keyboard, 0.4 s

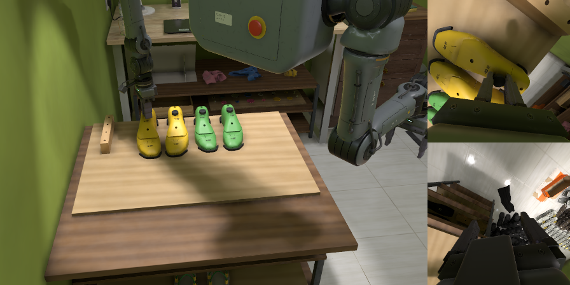R 602 731 1070, 0 100 0, 73 0 -68, 94. L -269 787 1397, 0 100 0, -43 0 90, 26. Base. Camera 892, 0 55 83, 100 1 0

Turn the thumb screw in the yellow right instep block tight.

L> e48 x26
